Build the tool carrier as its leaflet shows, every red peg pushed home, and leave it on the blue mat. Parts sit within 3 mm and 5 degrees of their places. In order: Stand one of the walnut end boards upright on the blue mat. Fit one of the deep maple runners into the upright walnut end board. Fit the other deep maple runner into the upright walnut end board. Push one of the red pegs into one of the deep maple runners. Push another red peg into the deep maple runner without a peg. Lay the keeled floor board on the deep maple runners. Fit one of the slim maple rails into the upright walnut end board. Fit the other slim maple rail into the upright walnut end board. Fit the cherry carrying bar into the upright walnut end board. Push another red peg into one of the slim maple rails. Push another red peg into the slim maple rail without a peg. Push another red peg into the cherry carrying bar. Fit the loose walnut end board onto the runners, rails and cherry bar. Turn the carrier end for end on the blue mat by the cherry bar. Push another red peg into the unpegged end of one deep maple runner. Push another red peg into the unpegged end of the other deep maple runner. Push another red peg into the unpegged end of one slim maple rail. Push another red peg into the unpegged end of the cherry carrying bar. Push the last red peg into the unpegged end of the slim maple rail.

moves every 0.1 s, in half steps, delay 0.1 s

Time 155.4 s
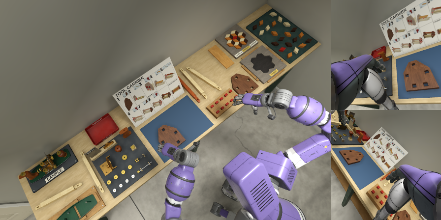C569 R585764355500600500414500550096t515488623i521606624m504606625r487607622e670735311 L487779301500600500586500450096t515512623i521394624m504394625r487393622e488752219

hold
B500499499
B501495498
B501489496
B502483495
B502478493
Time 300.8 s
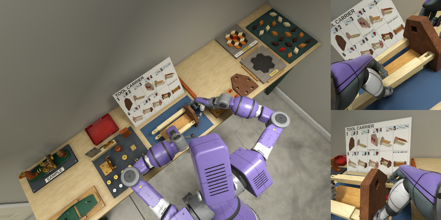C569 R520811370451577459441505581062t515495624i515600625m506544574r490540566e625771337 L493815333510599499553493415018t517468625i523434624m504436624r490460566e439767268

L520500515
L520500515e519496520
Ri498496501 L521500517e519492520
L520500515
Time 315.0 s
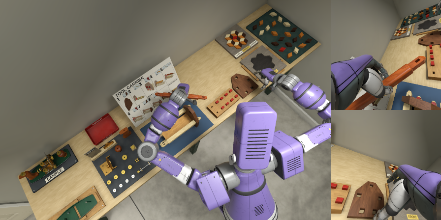C569 R620793409482598509470486594061t515495624i515599625m506544574r490540566e688756329 L506778379503600499482500402018t517466625i522433624m504434624r490460566e460750298

B461535500
B464532500
B469528501
L500500502 B475522501
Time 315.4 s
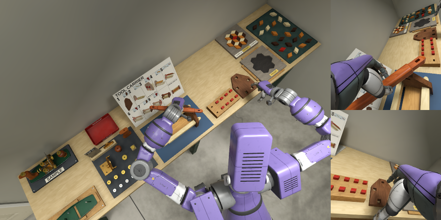C569 R613793389482598509470485594061t515495624i515599625m506544574r490540566e681756309 L499778358503600499482500402018t517466625i522433624m504434624r490460566e453750278

B483515500
B490508500
hold
hold
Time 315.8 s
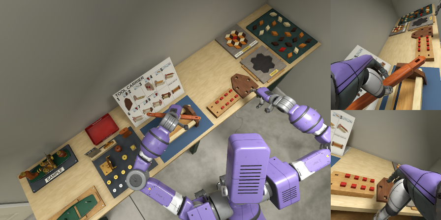C569 R610793381482598509470485594061t515495624i515599625m506544574r490540566e677756299 L496778350503600499482500402018t517466625i522433624m504434624r490460566e450750267

hold
hold
hold
R475502495 L502496473500490500500
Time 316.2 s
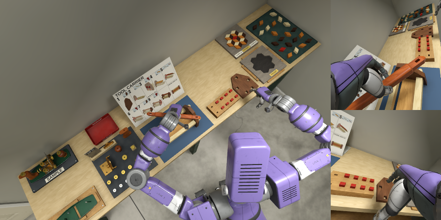C569 R610794382482598509470486594061t515495624i515599625m506544574r490540566e677756299 L496778351503600499482500402018t517466625i522433624m504434624r490460566e450750267

R447506495 L503496449500476502500
R414510492498498502500 L498500430500460502500
R395512488497496505500 L492510426498448502500
R379516487493492509500 L480526446498440502500
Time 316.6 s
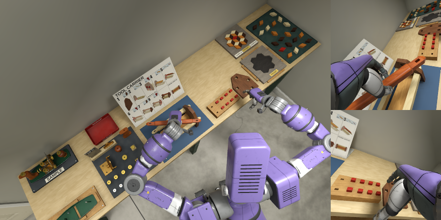C569 R597795380480598508470486594061t515495624i515599625m506544574r490540566e674762305 L496778340502600500503500400018t517466625i522433624m504434624r490460566e447749262

R375516489492490513500 L469544478498438502500
R373518490488486516500e427560567 L460568516498442502500e506514517
R375518489486484518500e424550559 L459580540498450502500e513522533
R375518489485484520500e420546552 L469574539498466502500e510526531
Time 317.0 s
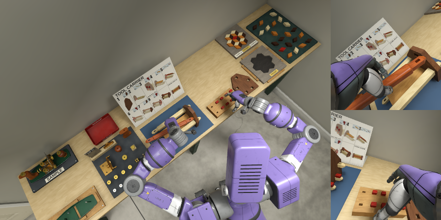C569 R571798377471596499463490592061t515495624i515599625m506544574r490540566e660777320 L489788337501600500543500410018t517466625i522433624m504434624r490460566e446750260

R377516489485482520500 L485556522500482500500e506522517
R373516490481480523500 L495532509
R377518489477478523500 L498512502
R383522490475476526500
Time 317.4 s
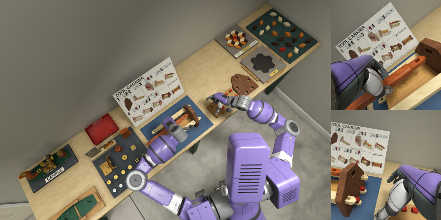C569 R545802375458589482452495588061t515495624i515599625m506544574r490540566e643786330 L486798341501600500554500416018t517466625i522433624m504434624r490460566e448755264

R391526489475476526500
R421532485482484519500
R451532483
R478522487498498502500
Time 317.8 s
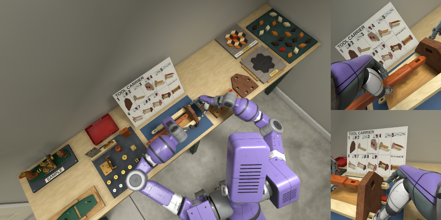C569 R525807371450578463440500580061t515495624i515599625m506544574r490540566e626794334 L486799342501600500554500416018t517466625i522433624m504434624r490460566e448755264

hold
hold
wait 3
R502502502
hold
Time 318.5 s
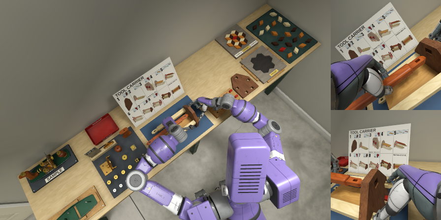C569 R523809370450578462440500580061t515495624i515599625m506544574r490540566e624795334 L486798341501600500554500416018t517466625i522433624m504434624r490460566e448755264

hold
hold
R492506497500502500500
R485512496 L500498502
R485516496500502500500 L503500510499500496500
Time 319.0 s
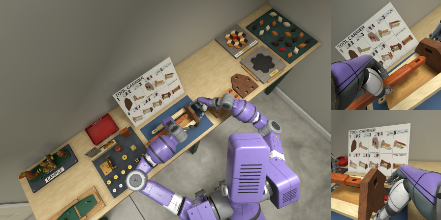C569 R523809370450578463440500580061t515495624i515599625m506544574r490540566e624796334 L486798341501600500554500416018t517466625i522433624m504434624r490460566e448755264

R492516499 L509500519499500494500
L513500520499502494500
L513500520499502496500
R497508496t499502501 L512500514
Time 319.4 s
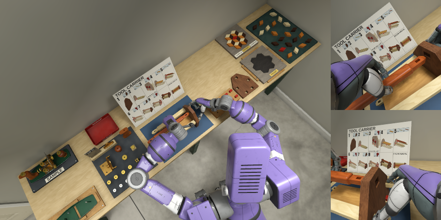C569 R521811370449578463441500581063t516493624i515599625m506544574r490540566e623797333 L488799344504600499553497415018t517466625i522433624m504434624r490460566e449755267

L512500510
L507498505
hold
Rt498502500i499499500
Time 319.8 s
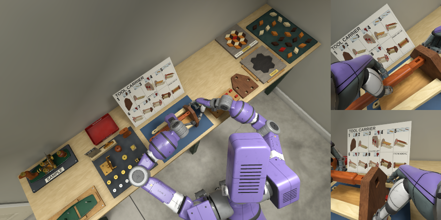C569 R521811370450578463441500581062t516494625i515599625m506544574r490540566e623797333 L490799347505600499553497415018t517466625i522433624m504434624r490460566e450755269

hold
Rt498503500 L500500502
L505500505
L509502509
L514502510
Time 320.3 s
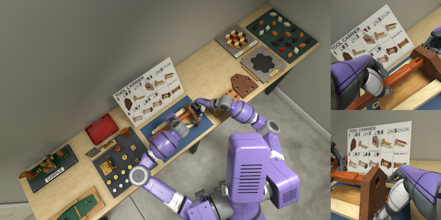C569 R521811370450578463441500581063t515494624i515599625m506544574r490540566e623797333 L491799347505600499553497415018t517466625i522433624m504434624r490460566e451755270

L516500512
Rt498504501i499498501 L518500514
L520500515
Ri500498500 L520500515
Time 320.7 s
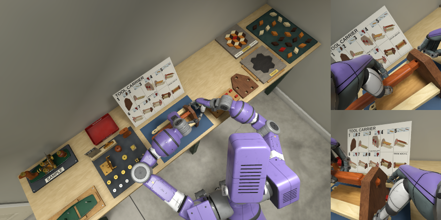C569 R521811370450578463441500581063t515494624i515599625m506544574r490540566e623797333 L494799349505600499553497415018t517466625i522433624m504434624r490460566e453755273

Ri500498500 L520498515
Ri500499499 L518500516
Ri500501498 L516500514
Ri500503497 L509500509
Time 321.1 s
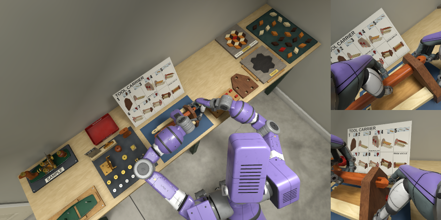C569 R521811370450578463441500581060t515494624i515595627m506544574r490540566e622797333 L498799353505600499553497415018t517466625i522433624m503434624r490460566e456755277

R498508498502502502500t499504500i500503497 L505500503
hold
Rt499505501i500502501
hold
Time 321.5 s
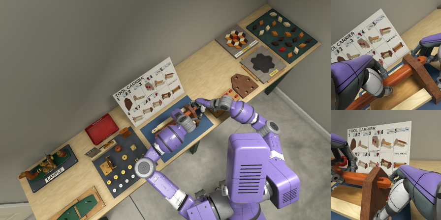C569 R521811370449578463441500581062t515494624i515599624m506544574r490540566e623797333 L499799353505600499553497415018t517466625i522433624m503434624r490460566e457755278

R500508500500500502500 L502498502
L504496501498500502500
R500508502499500504500t498505501 L504496501
R502508502 L505494503498500502500
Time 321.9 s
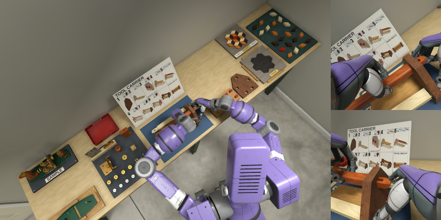C569 R521811370449577463441500581062t515494624i515599625m506544574r490540566e623797333 L499798353504600499553497415018t516466625i522433624m503434624r490460566e457755279

R502508502499502504500t498506500i500499500 L503494504498500502500
R504506501 L502494502498500502500
R507498505 L502494502498502502500
R511488509i499499501 L502496502
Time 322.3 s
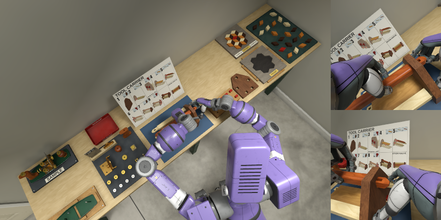C569 R521811370447576462441500581061t516495624i515599625m506544574r490540566e623798333 L500798353502600497554496416018t517466625i522433625m503434624r490460566e458755280

R509488507t497504501 Le502492502
R504492501t500498500e506492503
Rt501496500
Rt501496500
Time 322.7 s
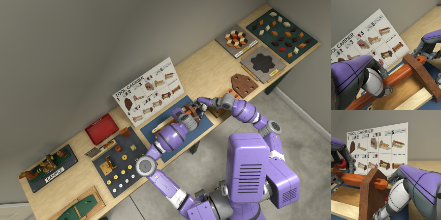C569 R523810371447576462442500581057t514499625i515598626m506544574r490540566e625797333 L500798354502600497553496415018t517466625i522432625m503434624r490460566e458754280

R502502500t501501500i500502500
R519502503500498500500t501508500i501496500
R540502511t500510500i500492500
R567502517502498500500t500510500
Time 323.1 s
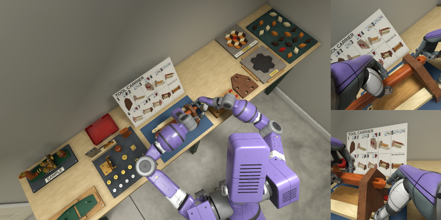C569 R525810372447576462441500581053t515502625i515594627m506544574r490540566e626796333 L500798354502600497553496415018t517466625i522433625m503434624r490460566e458753280

R588502520502496498500t500510499i500497498
R600502524501494496500t500510500i500495499
R607504527t500510500i500491500
R611504527502496498500t500510500i500489500
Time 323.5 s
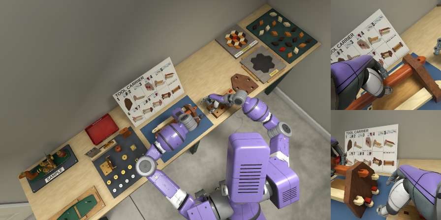C569 R543810376450577461439499579037t515514624i515587626m506544574r490540566e637794330 L500798354502600497553496415018t517466625i522433625m503434624r490460566e458753280

R611504525502494498500t500509500i500490500
R604508524501494496500t500507500i500489500
R592516521t500502500i500494500
R559528514500498498500t500502500i500493500
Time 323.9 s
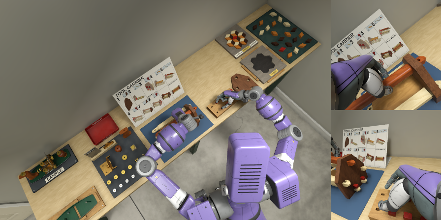C569 R565812381452579461436500577020t515524625i515573626m506544574r490540566e648791325 L500798354502600497553496415018t517466625i522433625m503434624r490460566e458753280

R529538508t501506498i501492498m500500499e511502490
R508530503t500501500i500497500m499500500
Rm500500501
Rm500500501
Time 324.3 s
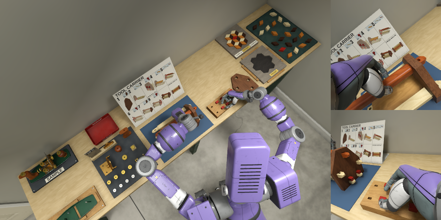C569 R572818383453579460436500577014t515527624i515568625m506543574r490540566e651791323 L500798354502600497553496415018t517466625i522433625m503434624r490460566e458753280

hold
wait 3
R498498498
hold
hold
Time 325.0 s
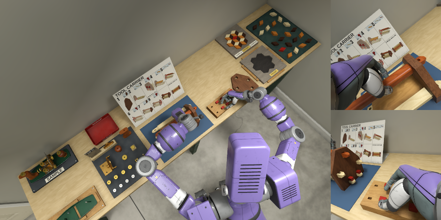C569 R571817383453579460436500577016t515525625i515569626m506543574r490540566e650791323 L500798354502600497553496415018t517466625i522433625m503434624r490460566e458753280

hold
R500516498
R499532496
R500538498
